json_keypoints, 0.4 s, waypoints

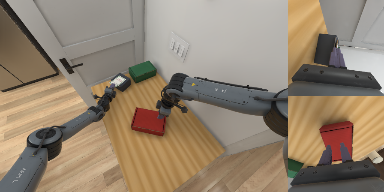R 543 -74 158, 2 14 -99, -99 13 0, 30. L 801 276 87, 98 -3 -20, 20 -13 97, 0. Base. Head 4 55. Camera 233 4 772, 58 4 -82, 6 -100 0
{"right": {"points": [541.1, -90.5, 276.8, 568.1, -77.1, 158.0, 518.7, -70.4, 158.0]}, "left": {"points": [684.0, 279.7, 110.8, 803.4, 274.4, 96.4, 799.5, 277.0, 76.8]}, "base": [0.0, 0.0, 0.000], "head": [0.063, 0.957]}

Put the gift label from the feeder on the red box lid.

{"right": {"points": [539.7, -89.6, 276.1, 566.5, -76.1, 157.3, 517.2, -69.4, 157.3]}, "left": {"points": [663.3, 293.3, 173.4, 782.6, 288.1, 157.9, 778.5, 290.8, 138.5]}, "base": [-0.4, 0.1, 0.001], "head": [0.061, 0.956]}
